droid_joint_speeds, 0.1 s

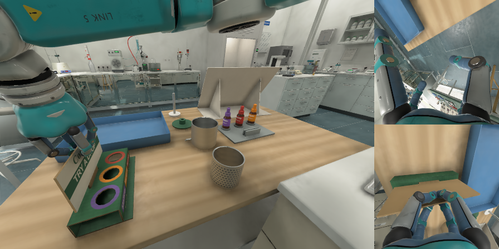R joints 90 7 -83 77 -107 81 -39, 444 81 126, 26 -2 -96, 60 -78 18, 1, tips 0 -6 122, 6 0 123, 0 8 122, -9 0 122. L joints 59 95 -70 135 -127 48 -97, 438 346 195, 61 -12 -78, -78 -21 -58, 66, tips 0 40 120, 96 0 109, 0 -40 120, -95 0 110. Torso joints 520. Base. Head -24 27. Camera 160 -37 293, 81 -36 -45, -41 -91 0

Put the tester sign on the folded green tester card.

[-0.03, -0.04, -0.03, -0.05, -0.03, -0.03, -0.01, 1.00, 0.000, 0.000, 0.000, 0.000, 0.000, 0.000, 0.000, 0.000, 0.000, 0.000, 0.000, 0.000, 0.00, 0.00, 0.00, 0.00, 0.00, -0.01, 0.00, 0.47, 0.000, 0.000, 0.000, 0.000, 0.000, 0.000, 0.000, 0.000, 0.000, 0.000, 0.000, 0.000, 0.000, 0.000, 0.000, 0.00, 0.00, 0.00]
